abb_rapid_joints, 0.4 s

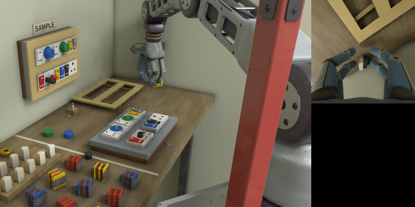R joints 9 70 41 0 65 -17, 1077 -124 818, 7 -2 -100, 99 14 6, 34, tips 18 -25 147, 18 25 147, -18 26 147, -18 -25 147. Torso joints 381. Base. Camera -35 469 1265, 80 -45 -40, -47 -88 5
MoveAbsJ [8.8,70.1,41.1,-0.5,64.9,-16.8], vmax, fine, tool0;
g_MoveTo 34.2;
Set_thumb [18.5,-25.2,146.9];
Set_index [18.4,25.0,146.9];
Set_middle [-18.4,25.5,146.8];
Set_ring [-18.4,-25.0,147.0];
Set_torso [380.7];
Set_base [0.0,0.0,0.0];

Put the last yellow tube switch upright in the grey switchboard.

MoveAbsJ [8.8,71.2,41.2,-0.5,63.7,-16.7], vmax, fine, tool0;
g_MoveTo 25.3;
Set_thumb [18.5,-21.8,145.9];
Set_index [18.4,21.0,145.9];
Set_middle [-18.4,21.8,145.8];
Set_ring [-18.4,-20.6,146.1];
